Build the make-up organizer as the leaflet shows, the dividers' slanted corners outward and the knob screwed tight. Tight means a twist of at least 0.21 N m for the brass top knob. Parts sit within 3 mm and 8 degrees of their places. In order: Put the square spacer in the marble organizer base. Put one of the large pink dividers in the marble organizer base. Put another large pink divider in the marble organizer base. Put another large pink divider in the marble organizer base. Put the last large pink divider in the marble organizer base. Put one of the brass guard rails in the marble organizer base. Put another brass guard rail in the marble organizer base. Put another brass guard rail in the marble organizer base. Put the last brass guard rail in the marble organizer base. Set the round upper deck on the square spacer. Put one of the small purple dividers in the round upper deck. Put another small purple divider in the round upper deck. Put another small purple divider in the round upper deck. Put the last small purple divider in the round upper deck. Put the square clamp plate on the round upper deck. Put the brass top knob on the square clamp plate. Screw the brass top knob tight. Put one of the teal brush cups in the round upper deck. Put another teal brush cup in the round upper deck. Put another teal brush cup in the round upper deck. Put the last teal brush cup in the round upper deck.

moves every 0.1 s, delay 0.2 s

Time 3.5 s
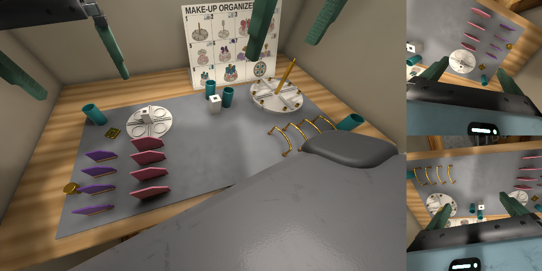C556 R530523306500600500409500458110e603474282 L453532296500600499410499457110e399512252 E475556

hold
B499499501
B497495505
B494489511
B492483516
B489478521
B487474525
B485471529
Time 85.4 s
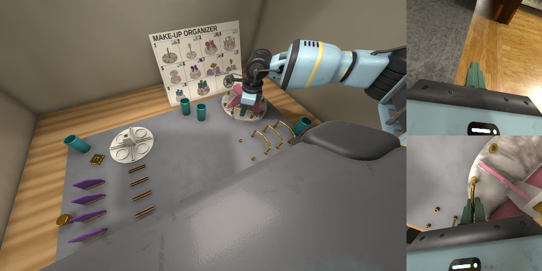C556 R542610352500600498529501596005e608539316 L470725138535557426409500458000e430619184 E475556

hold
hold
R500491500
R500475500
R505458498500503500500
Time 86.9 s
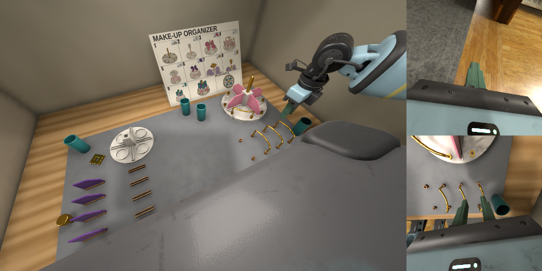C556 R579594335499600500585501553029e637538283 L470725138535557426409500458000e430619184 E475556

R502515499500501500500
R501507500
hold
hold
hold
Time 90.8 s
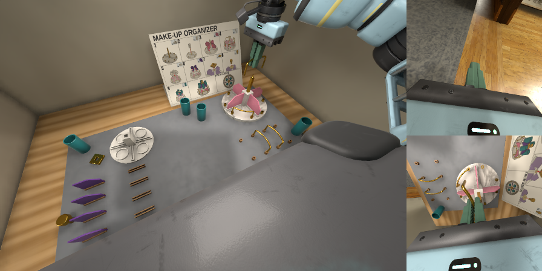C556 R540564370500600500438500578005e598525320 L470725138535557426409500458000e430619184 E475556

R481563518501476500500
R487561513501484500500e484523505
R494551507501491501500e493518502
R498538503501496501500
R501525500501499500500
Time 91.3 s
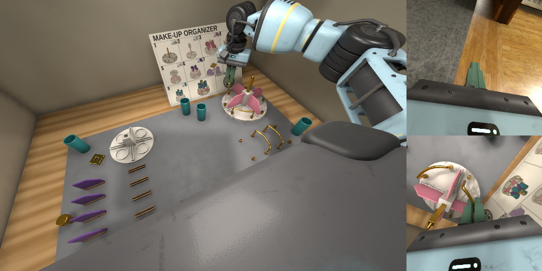C556 R526592381499600499406500533005e581536327 L470725138535557426409500458000e430619184 E475556

R501514500
hold
hold
R500500500
hold
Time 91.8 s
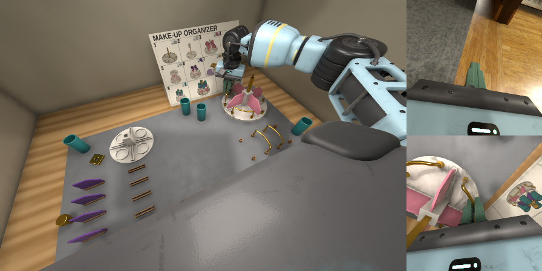C556 R526604382499600500404499529005e581540327 L470724138535557426409500458000e429619184 E475556

hold
R500501500
R500504500
R501506500500500501500
R501506500
R501505500
R500505500
R500505500
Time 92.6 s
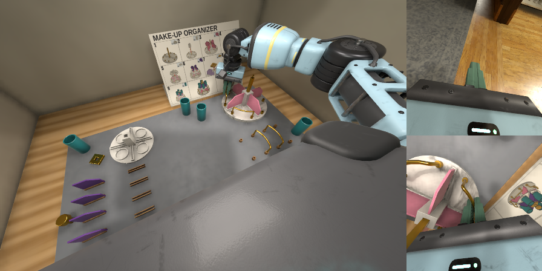C556 R526606382498600500404498529005e581541327 L470724138535557426409500458000e429619184 E475556

R500505500
R500505500
R500505500
R500506500
hold
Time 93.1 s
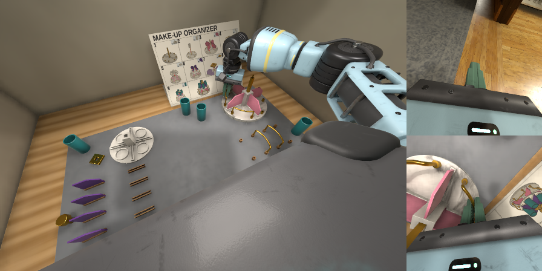C556 R526609382498600500404498529005e581542327 L470724138535557426409500458000e429619184 E475556

hold
R500500500
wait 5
R500500500499500500512
hold
R500500500500500500500
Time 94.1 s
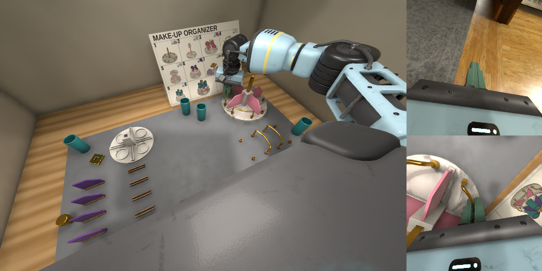C556 R526610382498600500404498529005e580543327 L470724138535557426409500458000e429619184 E475556

hold
R500492500
R500478500
R504463495500505500500
R510452487500515500500
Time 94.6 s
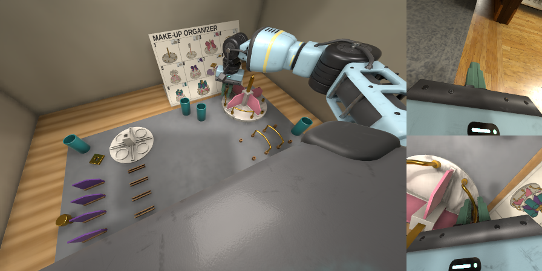C556 R526608382498600500404498529017e580543327 L470724138535557426409500457000e429619184 E475556

R519459477500528500512
R526479468499539500500
R531495463498546500500
R533501461499549500500e545498477
R533503460499550500500e542499475
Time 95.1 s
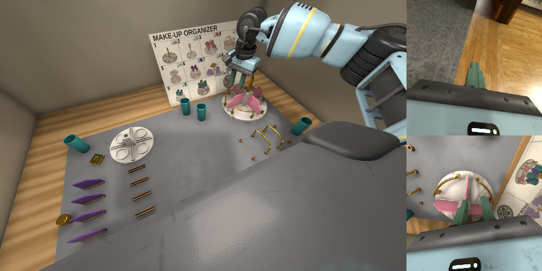C556 R535590371498600501428498569029e594535323 L470724138535557426409500458000e429619184 E475556

R533504458498551500500e541502472
R533505459498550500500e537503471
R534505459498550500500
R534504459499551500500
R533504459499550500500
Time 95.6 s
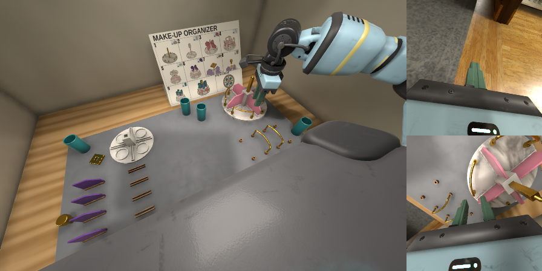C556 R553591349499600501513499599029e616535309 L470724138535557426409500458000e429619184 E475556

R531507461499548501500
R528511464499544501500
R522516472499535500500
R514522484499521500500
R506523494499509500500
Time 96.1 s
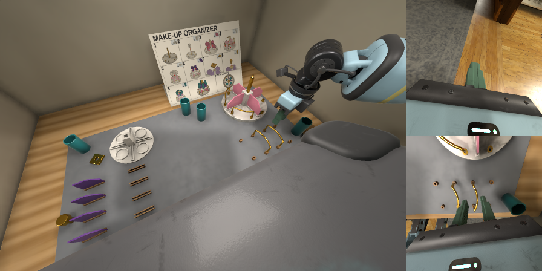C556 R569595329499600501584500554029e634538288 L470725138535557426409500458000e430619184 E475556

R502517498
R500509500
hold
hold
hold
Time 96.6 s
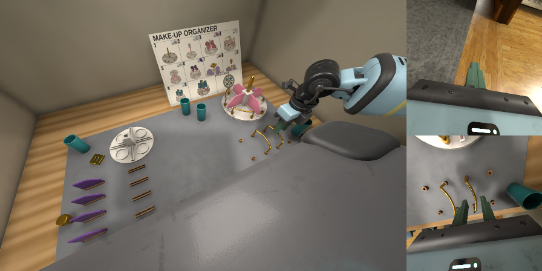C556 R572604326500600500591500542029e636538284 L470724138535557426409500458000e430619184 E475556

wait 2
R500511499
R499522499
R499525500
R500520501
R500511500
hold
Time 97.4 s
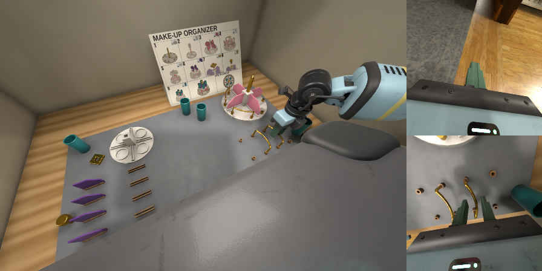C556 R572611326500600500591500542029e635539285 L470724138535557426409500457000e430619184 E475556

R500500500500500500500
R500500500500500500471
hold
hold
hold
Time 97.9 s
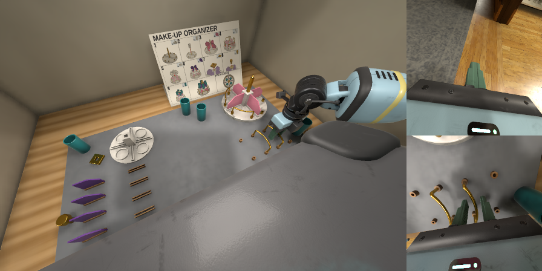C556 R572614326500600500591500542026e635539286 L470724138535557426409500458000e430619184 E475556

hold
hold
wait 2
R500493500
R500484500
R500473500
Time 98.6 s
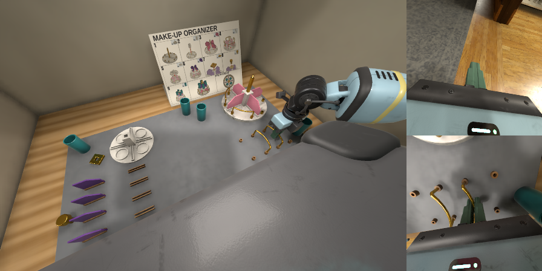C556 R572614326500600500591500542005e635539286 L470724138535557426409500458000e430619184 E475556

R500462501
R499450509500497500500
R496443520499493500500
R492447537499488500500
R489455550500483499500e475491538 Le499500500
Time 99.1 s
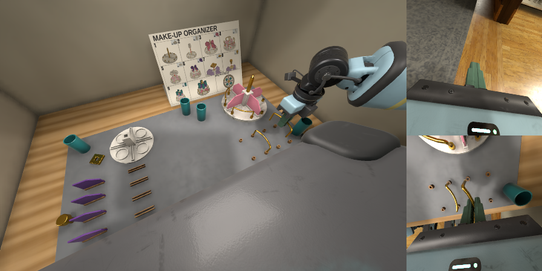C556 R571594329499600501589500545005e636538284 L470725138535557426409500458000e429619184 E475556

R488461557500481499500e470487541
R488461560501480500500e466484540
R487469561501479500500
R486478563501479500500
R486498564501479500500
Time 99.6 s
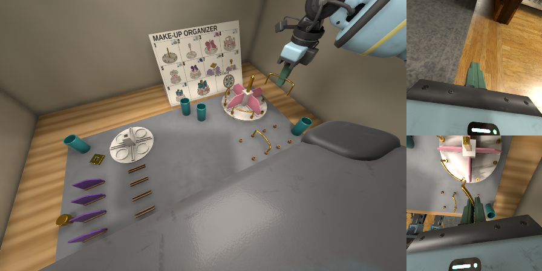C556 R565570356499600499570501571005e623532303 L470725138535557426409500457000e430619184 E475556

R487518563501479500500
R489538555501482499500
R490551548502485500500
R493559537502488500500
R495559527501491500500
